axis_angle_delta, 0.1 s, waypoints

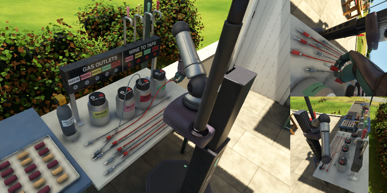R 387 -284 191, 32 39 -86, -89 43 -13, 9, tips 15 32 124, 25 58 126, 7 56 125, -10 43 56, -22 42 51. Base. Camera -287 766 993, 53 -57 -62, -70 -71 5

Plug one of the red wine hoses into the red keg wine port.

position: 1.6 5.0 3.5; rotation: 0.78 -0.30 -0.55 16.4; gripper: 0.0; thumb: 0.3 2.6 -1.1; index: -0.3 -1.4 -0.5; middle: -0.2 -1.3 -0.7; ring: 0.0 0.0 0.0; little: 0.0 0.0 0.0
base: 0.0 0.0 0.0
